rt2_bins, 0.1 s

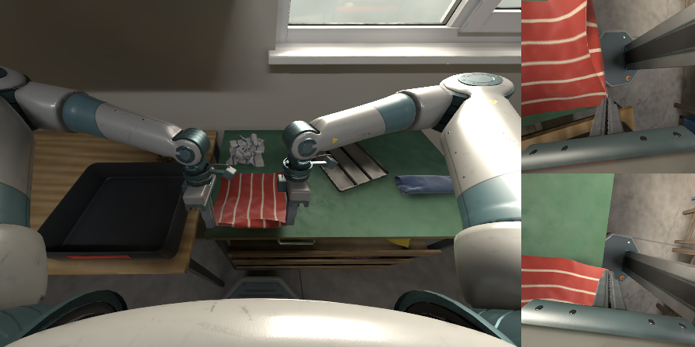R 342 -89 116, -31 0 -95, -95 0 31, 2. L 340 156 99, -31 0 -95, -95 -1 31, 2. Base. Head 0 52. Camera 131 0 620, 61 0 -79, 0 -100 0

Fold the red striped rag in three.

0 126 128 128 128 131 128 255 126 128 128 128 131 128 255 128 128 128 128 128
